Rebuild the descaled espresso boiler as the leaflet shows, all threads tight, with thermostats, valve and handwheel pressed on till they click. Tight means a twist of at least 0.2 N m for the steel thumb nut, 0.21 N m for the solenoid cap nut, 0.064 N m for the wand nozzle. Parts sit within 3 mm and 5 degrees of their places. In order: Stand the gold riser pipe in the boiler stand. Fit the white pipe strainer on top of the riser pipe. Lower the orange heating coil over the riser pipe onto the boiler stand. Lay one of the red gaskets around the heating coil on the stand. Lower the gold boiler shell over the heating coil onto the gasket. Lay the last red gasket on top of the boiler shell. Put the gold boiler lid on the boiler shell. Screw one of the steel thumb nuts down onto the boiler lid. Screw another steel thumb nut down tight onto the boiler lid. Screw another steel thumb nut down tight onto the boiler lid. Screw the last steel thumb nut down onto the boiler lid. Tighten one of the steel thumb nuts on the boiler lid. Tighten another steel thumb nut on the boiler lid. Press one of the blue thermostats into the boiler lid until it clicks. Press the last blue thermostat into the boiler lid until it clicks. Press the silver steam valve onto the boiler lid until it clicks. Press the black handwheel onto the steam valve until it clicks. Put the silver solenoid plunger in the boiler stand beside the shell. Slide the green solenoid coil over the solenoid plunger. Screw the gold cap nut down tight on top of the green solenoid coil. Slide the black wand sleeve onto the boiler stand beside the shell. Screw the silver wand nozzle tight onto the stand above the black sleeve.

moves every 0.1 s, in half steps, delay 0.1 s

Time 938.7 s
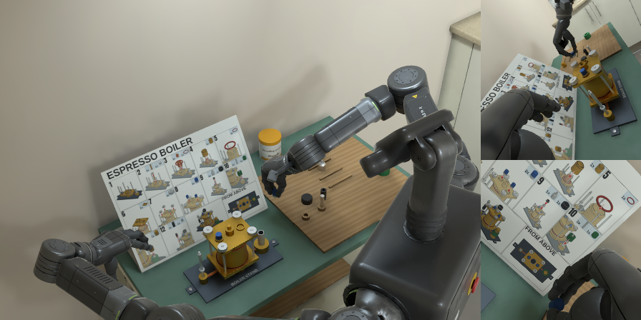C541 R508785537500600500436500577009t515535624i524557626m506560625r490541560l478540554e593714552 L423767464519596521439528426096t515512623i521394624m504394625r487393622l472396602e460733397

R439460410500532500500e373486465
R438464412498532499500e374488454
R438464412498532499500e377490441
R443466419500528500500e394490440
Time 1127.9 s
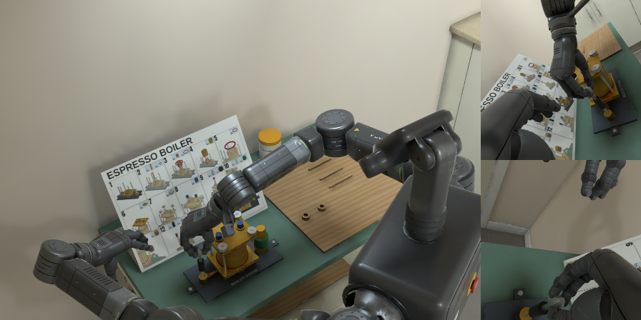C541 R460786488500600500400500508007t515537624i524559625m506557625r490541558l479540552e549731534 L423767464519596522439528426096t515512623i521394624m504394625r487393622l472396602e460733396

R499498497500612500500t504516494r499501499l500501499e441512439
R499498497500616500500
R498496499501616498500
R498498499501614498500r500501499e434508405
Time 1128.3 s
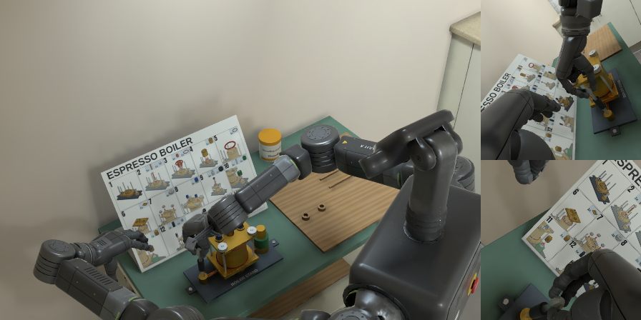C541 R460786488499600499435500576007t515536624i524558625m506557625r490542557l478541551e539734523 L423767464519596522439528426096t515512623i521394624m504394625r487393622l472396602e460733397

R499498497501614498500e434478402
R498498499501616498500e437464397
R500496500501588498500
R500496500501544498500
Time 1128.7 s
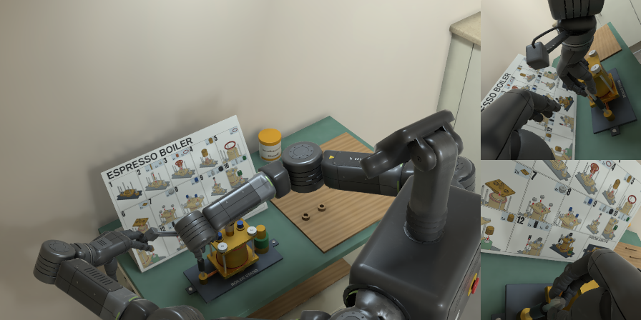C541 R459786488499600500508500600007t514536624i524558625m506557625r490543556l478541551e527732504 L423767464518596522439528426096t515512623i521394624m504394625r487393622l472396602e460733397

hold
hold
hold
Rt504512497i499496499m500495498
